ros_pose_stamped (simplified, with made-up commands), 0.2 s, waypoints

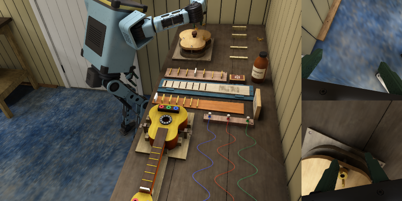R 564 -235 997, 0 0 -100, 97 -22 0, 51. L 259 272 361, 38 -36 -85, -70 -72 -1, 110. Base. Camera -680 -1447 1825, 40 63 -66, 79 -60 -10
right_pose: {position: {x: 0.5639, y: -0.2350, z: 0.9973}, orientation: {x: -0.782, y: -0.623, z: 0.001, w: 0.001}}
right_gripper: {position: 0.0509}
left_pose: {position: {x: 0.2595, y: 0.2723, z: 0.3609}, orientation: {x: 0.891, y: -0.363, z: 0.255, w: 0.098}}
left_gripper: {position: 0.1100}
base: {forward: 0.0000, left: 0.0000, turn_left: 0.000}

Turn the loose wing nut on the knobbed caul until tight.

right_pose: {position: {x: 0.5821, y: -0.2457, z: 0.9972}, orientation: {x: -0.781, y: -0.625, z: -0.001, w: -0.001}}
right_gripper: {position: 0.0507}
left_pose: {position: {x: 0.2596, y: 0.2719, z: 0.3612}, orientation: {x: 0.891, y: -0.363, z: 0.255, w: 0.098}}
base: {forward: 0.0001, left: 0.0000, turn_left: 0.000}
